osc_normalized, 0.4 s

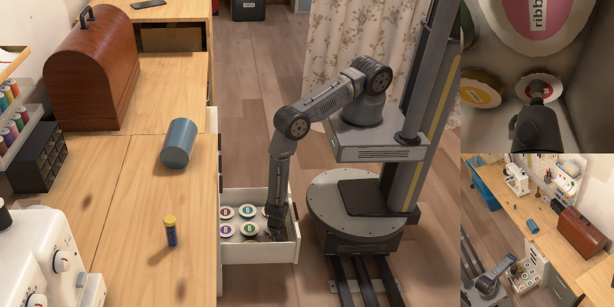R 379 219 198, -1 10 -100, -97 -23 -1, 40. Base. Camera 561 1288 1470, 0 -80 -60, -100 1 -1

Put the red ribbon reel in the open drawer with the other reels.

[0.003, -0.004, 0.367, 0.000, 0.000, 0.000, -1.00, 0.000, 0.000, 0.000]
